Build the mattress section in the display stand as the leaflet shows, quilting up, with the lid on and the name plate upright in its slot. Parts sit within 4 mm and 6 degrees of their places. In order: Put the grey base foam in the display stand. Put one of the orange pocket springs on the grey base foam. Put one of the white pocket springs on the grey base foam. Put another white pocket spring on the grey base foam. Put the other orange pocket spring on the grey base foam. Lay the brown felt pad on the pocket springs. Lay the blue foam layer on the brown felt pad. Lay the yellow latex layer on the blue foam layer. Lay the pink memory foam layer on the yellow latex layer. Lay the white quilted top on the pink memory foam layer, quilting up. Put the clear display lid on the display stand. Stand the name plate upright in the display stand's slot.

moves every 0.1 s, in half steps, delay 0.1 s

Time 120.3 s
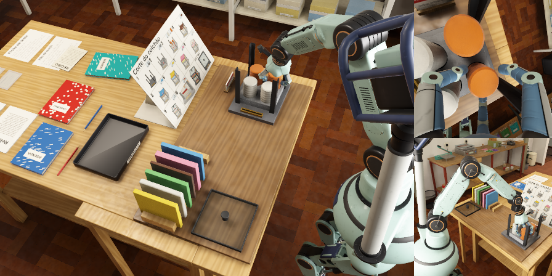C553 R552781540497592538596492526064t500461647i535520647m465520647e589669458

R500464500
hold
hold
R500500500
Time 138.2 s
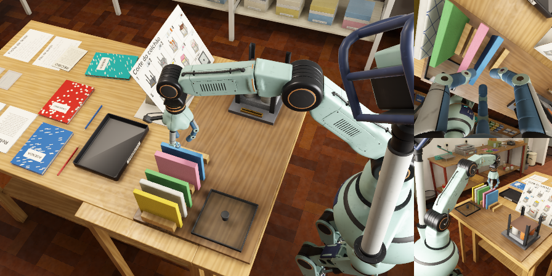C553 R465755447498600497538503592030t500477647i520511646m480512647e551686433

R503542503501502498500
R503552503501502498500
R501552503
R500544500
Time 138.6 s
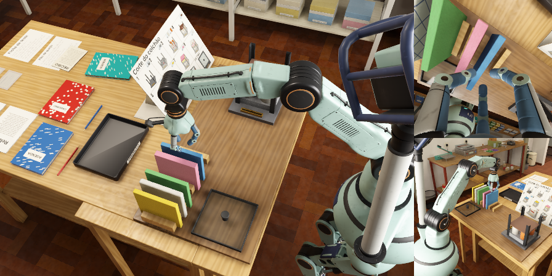C553 R465761447499600497539503592030t500477647i520511646m480512647e550687433

R500532500
R500518500
hold
hold
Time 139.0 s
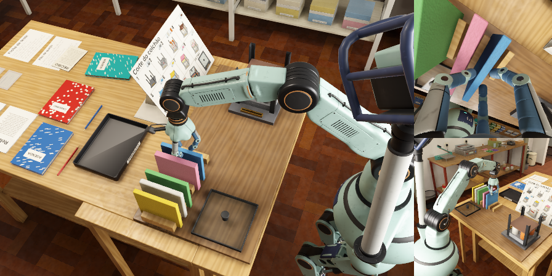C553 R465770447499600498540503592030t500477647i520511646m480512647e549688433

hold
Rt500506500i496498500m505497500
hold
Rt500506499i496498500
Rt500501499i496498500m506497499
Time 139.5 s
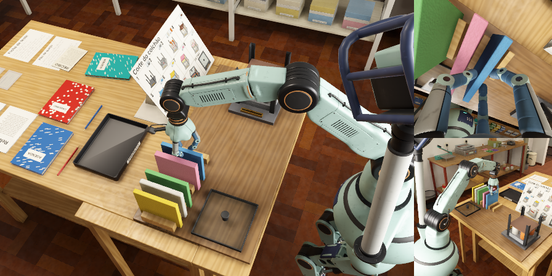C553 R465770447499600498539503592026t500480647i519511646m481511647e549688433

Ri500499500m506496499
Rt500503499i498498499m503498498
Rt500508497i494496497m505496497
hold
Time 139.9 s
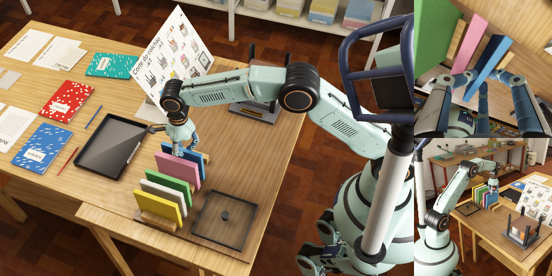C553 R465770447499600498539503592020t500481647i516509647m487508647e549688433

R500484500
R500454500i497496498m503495498
R506428507503496503500t500506498
R516416519510490506500i499496499
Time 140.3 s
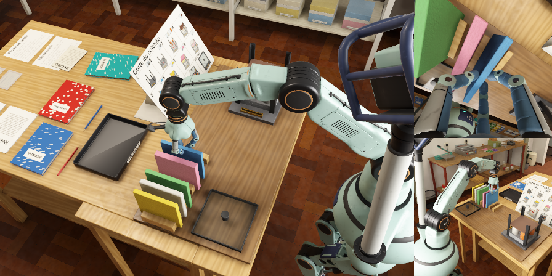C553 R465766447499600498539503592015t500483646i513509645m488508646e550687433

R528426533518486509500
R538446541521480513500
R544462547525476514500
R547468549526476515500i496497498m505497497
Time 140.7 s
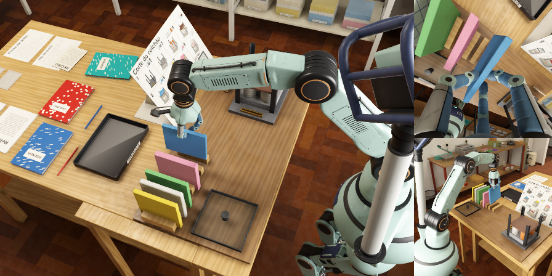C553 R469751453493600506532496595015t500483646i513508645m488508646e560677432

R548470547527476513500
R549470549527474513500
R547472549525476514500i497497498m502496498
R547472549526476515500
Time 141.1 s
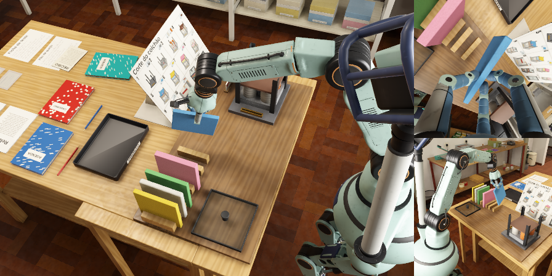C553 R480744465478594525513478597014t500484646i512508645m489508645e576665431

R547472551527476513500
R547472551527476513500
R549472551526478515500m503497499
R549474551526478515500
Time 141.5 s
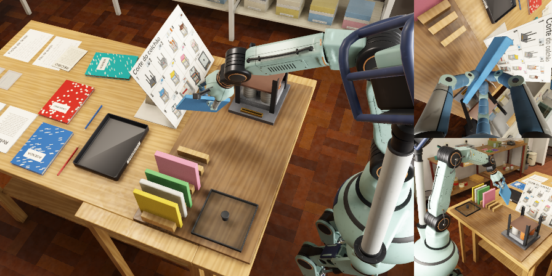C553 R490737476463585537499459591013t500484646i512508645m489508645e593658429

R550476552529478514500
R550478552530478512500
R553480551530478512500
R557482552530478512500
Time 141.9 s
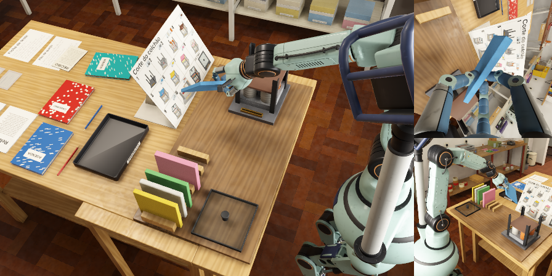C553 R500731488447571546489441580013t500484646i512508645m490508645e606654426

R561488552530478512500
R565492554531480510500
R572498558531480508500
R579502561531480508500
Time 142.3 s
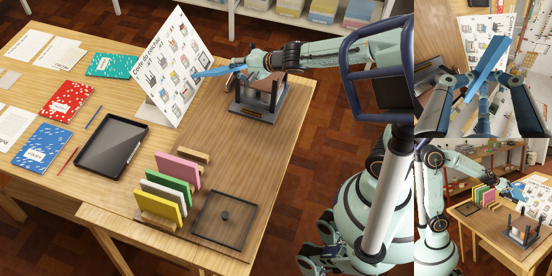C553 R513729499434555550483423562013t500484646i512508645m490508645e615653420

R587508562531478508500
R592512562531478508500
R592514560529478507500
R591516559529478507500
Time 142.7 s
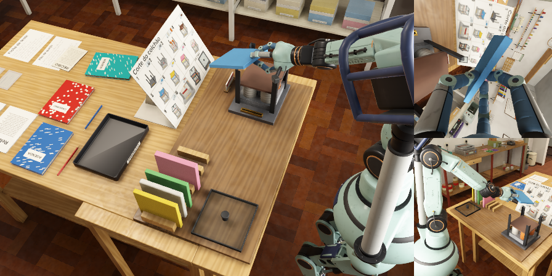C553 R532730512422540549479410539013t500484646i512508645m490508645e613653420

R591522557529480509500
R592530556529480509500
R576540543523484507500
R541548522513492505500
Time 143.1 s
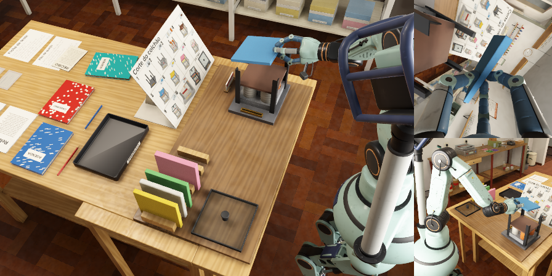C553 R551735524413525543480403516013t500484646i512508645m490508645e609656438

R515542506507498503500m502495498
R502522501
R500506500
hold
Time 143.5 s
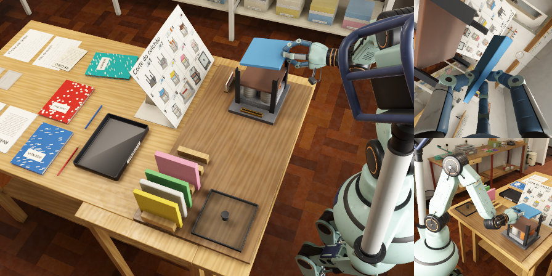C553 R557743527411520541482402508013t500484646i512508645m489508645e609660451

hold
hold
R497506501498500499500
R497510503
R496512505497502497500
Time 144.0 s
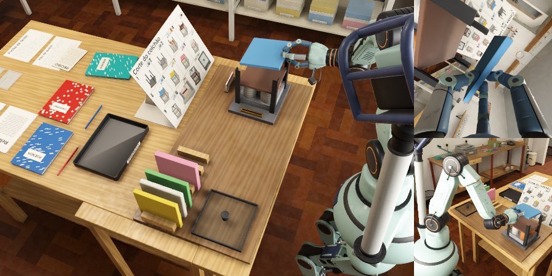C553 R557743527411521541481402509013t500484646i512508645m489508645e609660451

R494514504
R495520502499500497500
R497528501
R499532502m503497498
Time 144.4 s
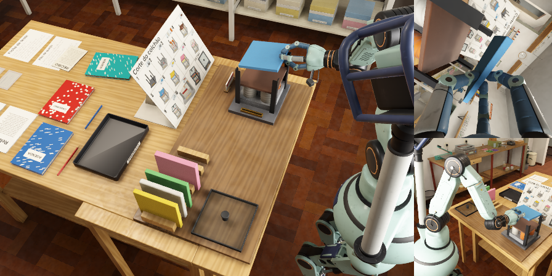C553 R556747528412523541480403510013t500484646i512508645m489508645e609661453

R500538500
R498552499501500503500
R498564499502500505500
R500560500
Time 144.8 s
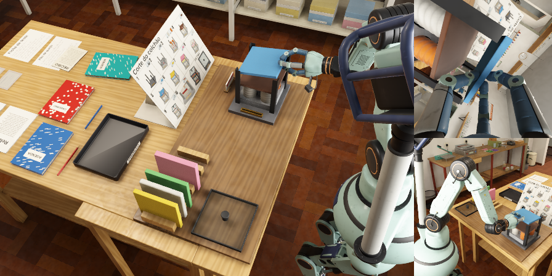C553 R556754528412523541480403510013t500484646i512508645m490508645e608665461

R500546500501500503500
R501530498501500503500
R500520500501500503500
R500510500
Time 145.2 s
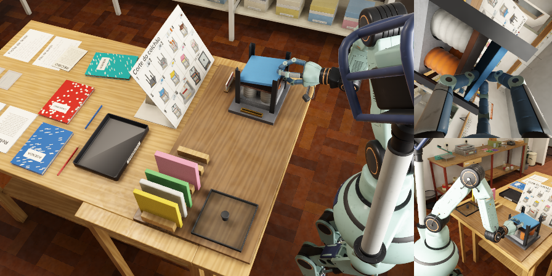C553 R556766528411519541483402509013t500484646i511509645m490508645e607672472

R500502500
hold
hold
Rt500503499i499498499m501498499
Rt500501500i499500500m501500500
